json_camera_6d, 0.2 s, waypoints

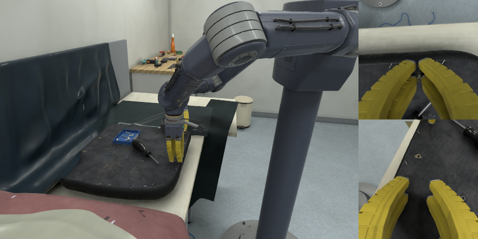R -8 57 1061, 1 89 -46, -100 -2 -5, 31. L -10 143 874, 4 92 38, -14 39 -91, 3. Camera 563, 1 -92 -39
{"right": {"position": [-0.008, 0.057, 1.061], "rotation": [0.053, -0.458, -0.887, -0.999, -0.017, -0.051], "gripper": 0.031}, "left": {"position": [-0.010, 0.143, 0.874], "rotation": [0.989, 0.022, -0.147, -0.144, 0.386, -0.911], "gripper": 0.003}}

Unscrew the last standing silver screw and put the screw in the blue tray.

{"right": {"position": [-0.007, 0.063, 1.063], "rotation": [0.044, -0.456, -0.889, -0.999, -0.008, -0.045], "gripper": 0.030}, "left": {"position": [-0.010, 0.146, 0.876], "rotation": [0.998, -0.018, -0.058, -0.046, 0.390, -0.920], "gripper": 0.000}}
